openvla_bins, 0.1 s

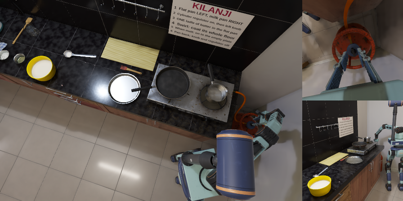R 872 179 1546, -1 29 96, 32 -91 27, 36. Base. Camera 2244, 0 -29 -96

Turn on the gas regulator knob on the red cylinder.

132 129 127 128 128 127 67 128 128 128
